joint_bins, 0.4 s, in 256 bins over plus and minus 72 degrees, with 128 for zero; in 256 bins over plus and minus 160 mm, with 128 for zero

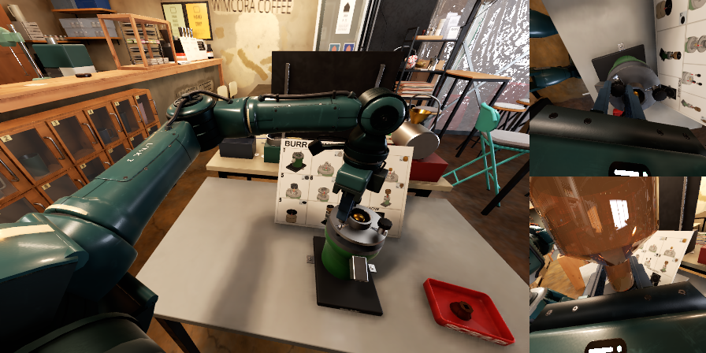R joints 95 76 -105 84 6 73 79, 478 -301 312, 17 98 1, 98 -17 0, 42. L joints 100 19 -87 92 100 -96 154, 448 31 237, -1 0 -100, 99 -16 0, 24. Torso joints 343. Base. Head 29 35. Camera 107 42 529, 72 39 -57, 48 -88 0

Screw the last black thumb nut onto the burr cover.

128 128 128 128 128 128 128 74 127 127 128 127 128 128 130 35 128 128 128 128 128 128
